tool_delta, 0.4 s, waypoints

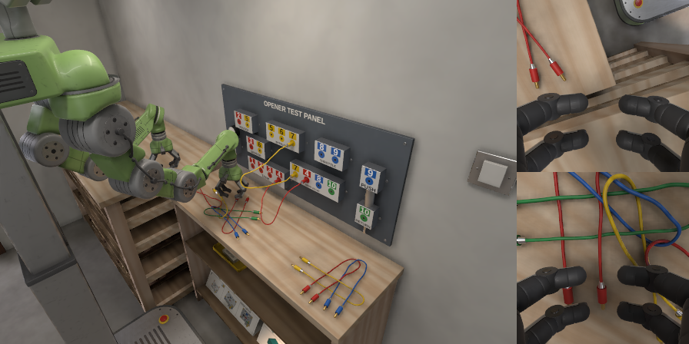R -149 753 1078, 0 100 -1, -97 0 23, 25, tips 19 -21 131, 18 20 130, -18 20 131, -18 -20 131. L -446 675 1199, 0 100 0, -94 0 -34, 25, tips 18 20 131, 18 -20 131, -18 -20 131, -18 20 131. Base. Camera 805, -3 51 86, 100 6 0

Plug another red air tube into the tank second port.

R492501515501499498492t500505499i500494498m500494498r500506498 L500500500500500500499t500500500i500500500m500500500r500500500 B500500500
